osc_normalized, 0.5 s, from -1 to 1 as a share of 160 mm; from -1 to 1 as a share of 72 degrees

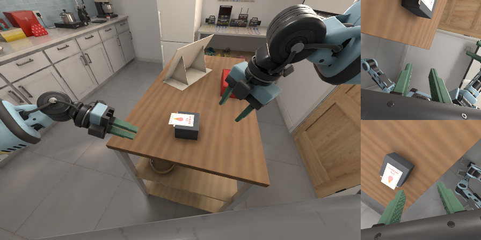R 428 -195 270, 21 15 -97, -84 -47 -25, 60. L 440 118 188, -14 -86 -50, -8 -49 87, 32. Base. Head -7 46. Camera 149 -9 534, 69 -8 -72, -11 -99 0

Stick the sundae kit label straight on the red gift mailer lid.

[-0.001, -0.002, 0.001, 0.000, 0.000, 0.000, -0.09, 0.000, 0.000, 0.000, 0.000, 0.000, 0.000, 0.43, 0.220, 0.424, -0.092, 0.000, 0.000]
